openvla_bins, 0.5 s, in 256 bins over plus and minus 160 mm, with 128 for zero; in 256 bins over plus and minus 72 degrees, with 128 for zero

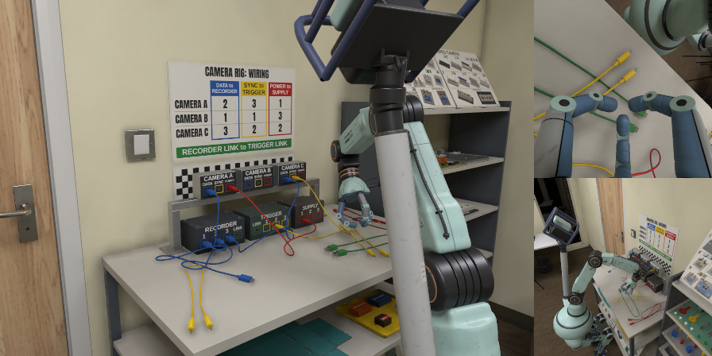R 280 144 1203, 12 92 -36, -76 -15 -63, 18, tips 0 -17 133, 14 8 132, -15 9 132. Base. Camera 1296, 0 -98 -20

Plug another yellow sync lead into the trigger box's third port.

128 136 129 128 127 129 33 128 128 128 128 128 128 128 128 128 128 128 128
